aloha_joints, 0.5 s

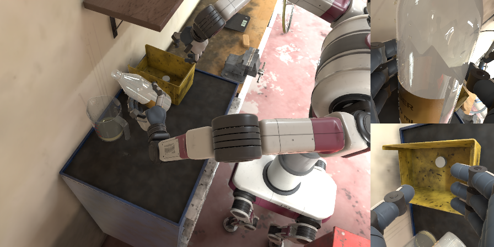R joints 108 0 78 74 -100 -93 -104, 608 9 235, 43 -29 -86, -89 0 -45, 42, tips 0 -30 145, 23 29 146, 0 29 147, -23 29 147. L joints 114 35 12 89 92 -63 -31, 658 224 195, 64 -77 1, -60 -49 63, 67, tips 0 43 145, 23 -41 146, 0 -42 147, -23 -43 147. Torso joints 336. Camera 326 771 957, 17 -53 -83, -92 -38 5
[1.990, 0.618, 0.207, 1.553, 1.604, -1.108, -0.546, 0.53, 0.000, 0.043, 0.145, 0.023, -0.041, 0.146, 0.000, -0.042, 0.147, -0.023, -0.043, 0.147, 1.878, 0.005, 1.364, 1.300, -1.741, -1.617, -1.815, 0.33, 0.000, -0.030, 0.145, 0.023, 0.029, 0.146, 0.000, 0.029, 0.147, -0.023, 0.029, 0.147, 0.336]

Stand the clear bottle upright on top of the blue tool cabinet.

[1.904, 0.629, 0.232, 1.570, 1.619, -1.145, -0.972, 0.42, 0.000, 0.023, 0.142, 0.023, -0.032, 0.145, 0.000, -0.031, 0.146, -0.023, -0.033, 0.146, 1.878, 0.004, 1.363, 1.299, -1.741, -1.617, -1.815, 0.33, 0.000, -0.030, 0.144, 0.023, 0.030, 0.147, 0.000, 0.029, 0.146, -0.023, 0.029, 0.147, 0.336]
